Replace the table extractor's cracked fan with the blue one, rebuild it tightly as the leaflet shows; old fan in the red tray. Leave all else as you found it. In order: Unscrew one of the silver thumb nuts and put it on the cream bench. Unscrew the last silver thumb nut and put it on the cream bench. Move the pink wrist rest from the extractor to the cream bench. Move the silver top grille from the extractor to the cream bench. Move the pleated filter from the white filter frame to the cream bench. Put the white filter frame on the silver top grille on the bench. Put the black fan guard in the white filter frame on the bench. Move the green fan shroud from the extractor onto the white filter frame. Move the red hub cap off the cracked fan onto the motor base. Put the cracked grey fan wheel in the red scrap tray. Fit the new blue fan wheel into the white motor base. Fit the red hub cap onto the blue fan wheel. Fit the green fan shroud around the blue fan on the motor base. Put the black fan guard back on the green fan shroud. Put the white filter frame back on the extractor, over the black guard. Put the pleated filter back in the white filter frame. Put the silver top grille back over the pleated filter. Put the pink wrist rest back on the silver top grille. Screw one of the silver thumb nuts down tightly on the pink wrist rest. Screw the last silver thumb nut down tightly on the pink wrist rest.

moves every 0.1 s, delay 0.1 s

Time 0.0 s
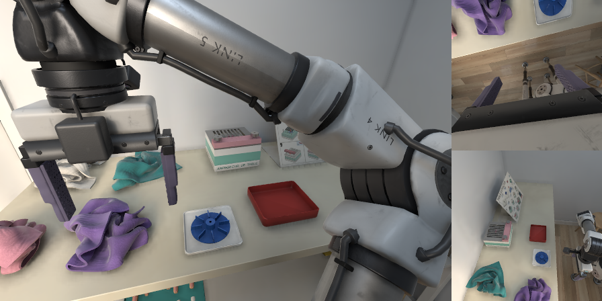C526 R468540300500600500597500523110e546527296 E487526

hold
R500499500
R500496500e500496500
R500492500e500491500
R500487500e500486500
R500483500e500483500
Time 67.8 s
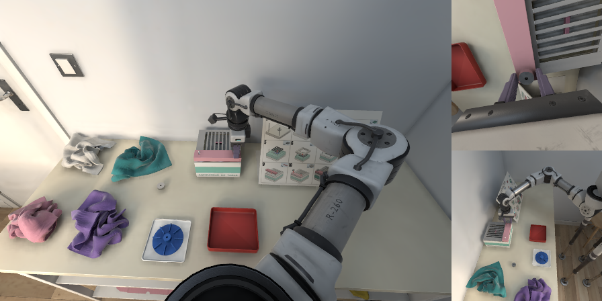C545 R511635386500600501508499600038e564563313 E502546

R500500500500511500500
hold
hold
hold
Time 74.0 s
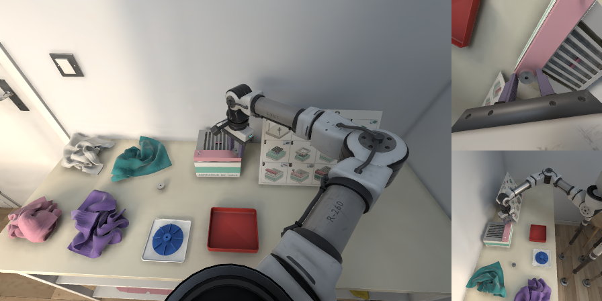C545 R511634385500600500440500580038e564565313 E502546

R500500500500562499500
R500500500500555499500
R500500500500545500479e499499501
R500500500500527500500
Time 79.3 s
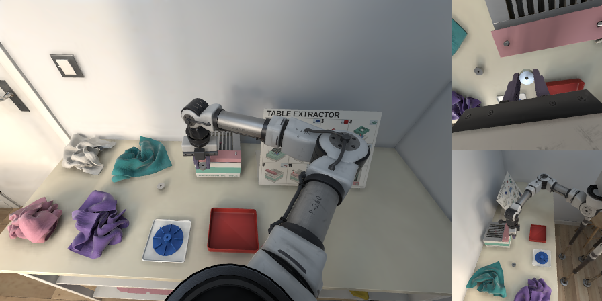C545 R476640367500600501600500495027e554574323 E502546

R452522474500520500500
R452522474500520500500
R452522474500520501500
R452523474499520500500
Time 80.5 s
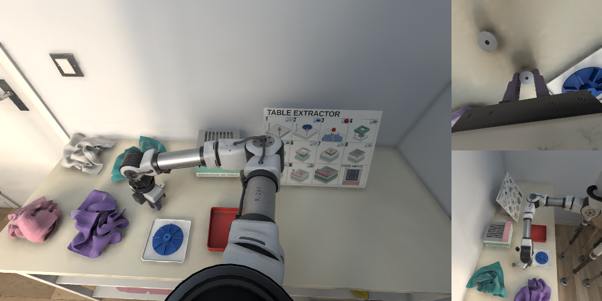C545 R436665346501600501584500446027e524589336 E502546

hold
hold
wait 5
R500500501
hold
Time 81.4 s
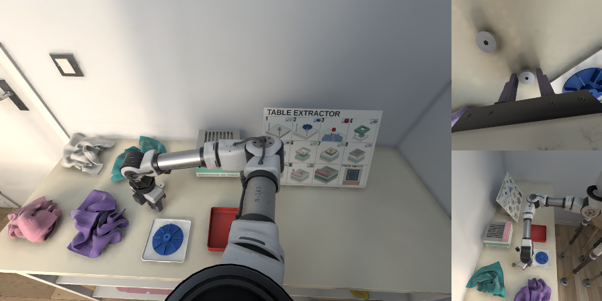C545 R436665346500600501584500446038e524589336 E502546

hold
hold
R500487500
R501474501500501500500
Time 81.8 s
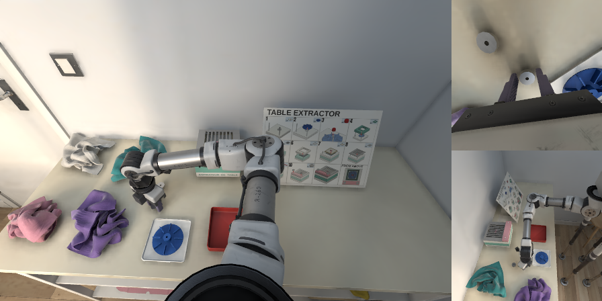C545 R437665347500600501584500446038e524589336 E502546

R507465505500506500500
R515465510500513500500
R524464517500518500500
R531465522499521500520
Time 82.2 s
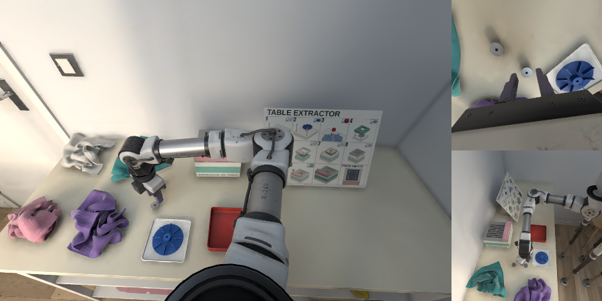C545 R440651349500600501577501437038e528582336 E502546

R536466526499522500500
R538469527500522500500
R540472528500521499500e527489487
R541476529500521499500e525492487
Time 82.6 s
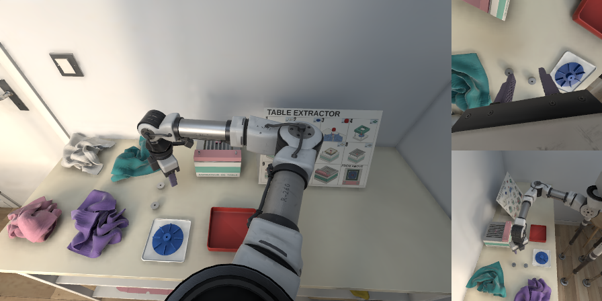C545 R455638359500600501555501416056e539575332 E502546

R542480530500522500500e524490486
R543485531500522500500e521490487
R545490532500522500500e521495486
R545494532500521500500
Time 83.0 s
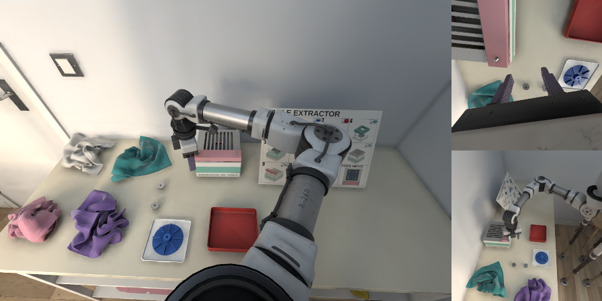C545 R473630372500600500527500404058e549572326 E502546

R545500531500520499500
R541503529500518499500
R531508522500511500500
R519510514
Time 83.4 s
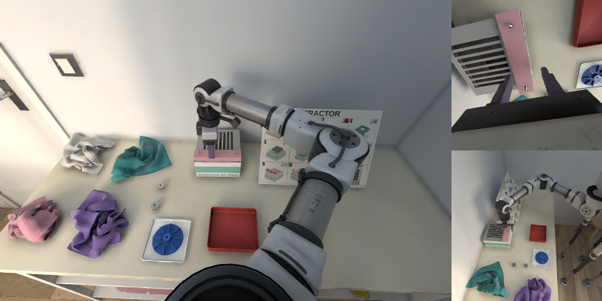C545 R492630384500600500499500400058e556571321 E502546

R509507506
R503503502501500499500
hold
hold
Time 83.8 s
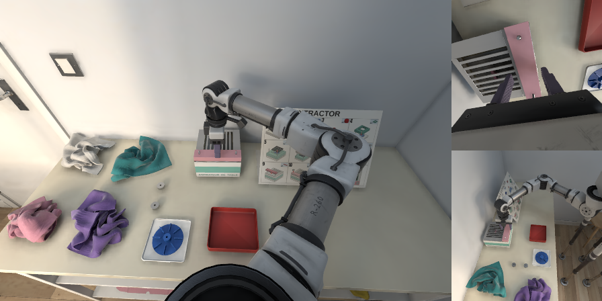C545 R494632386500600500498500400058e557572321 E502546

R499506500
R498512499
R498520499
R499522500
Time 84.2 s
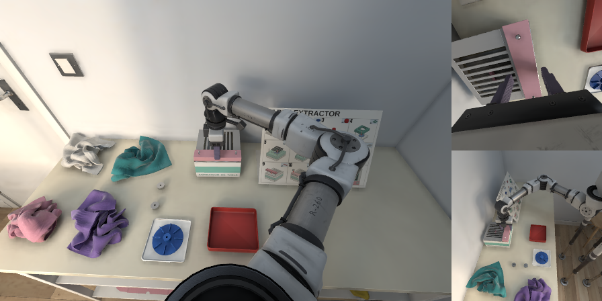C545 R494635386501600501499501400058e556573321 E502546

R500516500
hold
hold
R500500500500501500473
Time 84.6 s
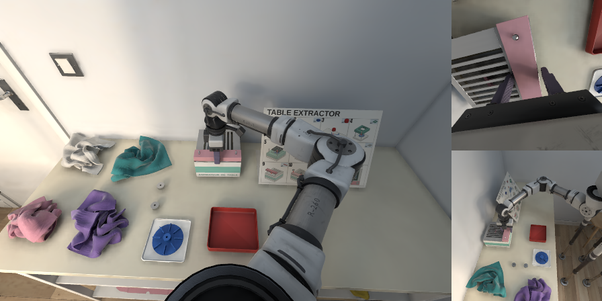C545 R494641386501600501499501400058e556576321 E502546

hold
hold
hold
hold
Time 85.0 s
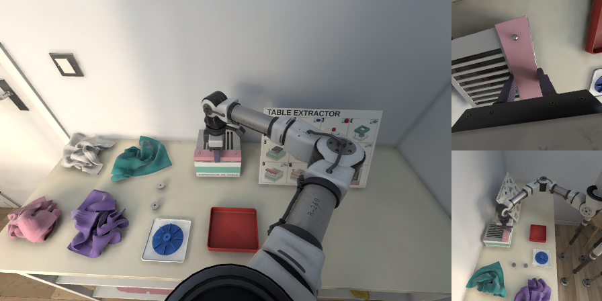C545 R494641386501600501498501400041e556576321 E502546

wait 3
R500489500
R500479500
R500470500
R501469500
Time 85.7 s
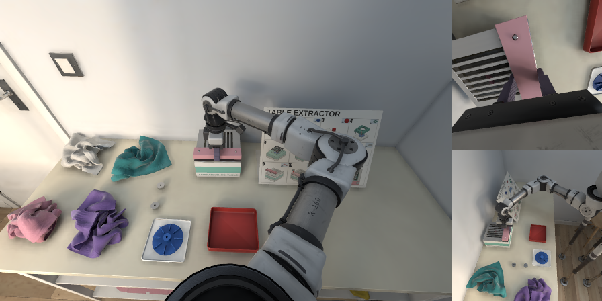C545 R494637386501600501498501400041e556574321 E502546

R503474496
R507483491
R513497482
R520509474
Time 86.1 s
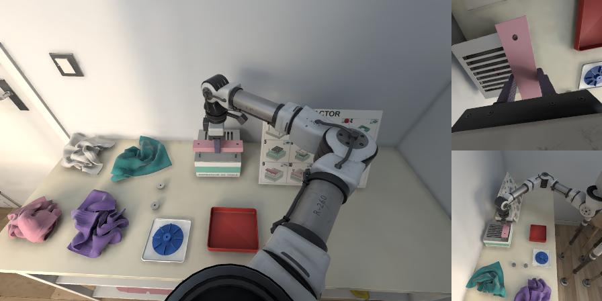C545 R495626384500600501498501400041e558569320 E502546

R523521467e529513473
R524528465
R522535467499499501500
R520539472
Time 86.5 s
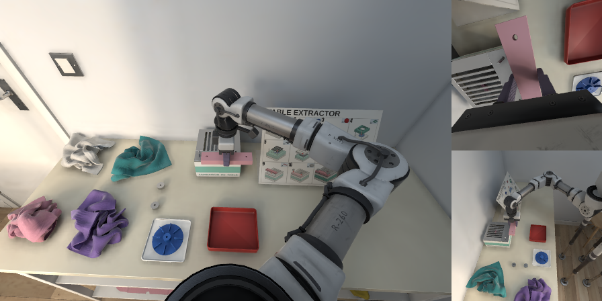C545 R503633372501600501498501400041e569572310 E502546

R516545477
R512548482
R508546488
R505540492
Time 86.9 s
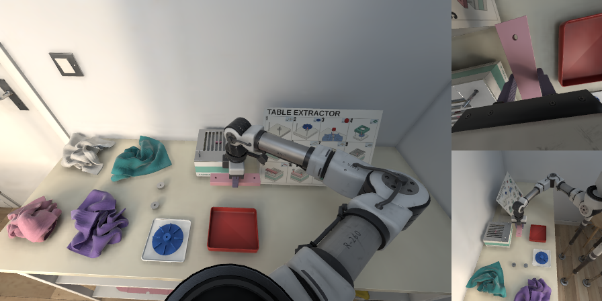C545 R511651362500600500499500400041e575581301 E502546

R502529496
R500518499501500500513
R500508500
R500502500
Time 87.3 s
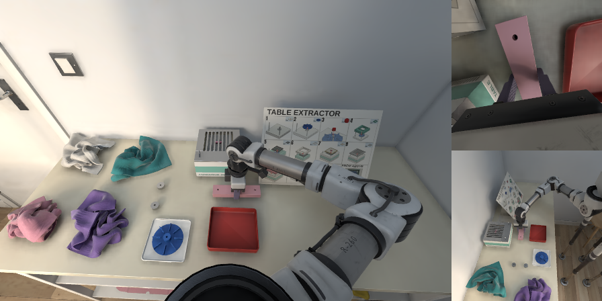C545 R512664360500600500499500400041e576587299 E502546

hold
hold
hold
R500486500e501495499
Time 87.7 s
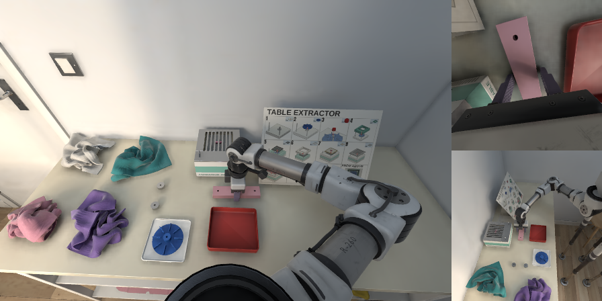C545 R512665360500600501499501400054e576587299 E502546

R500471500500500501500e503490497
R498459501500500506500
R496455503500500512516
R493454507500500514500
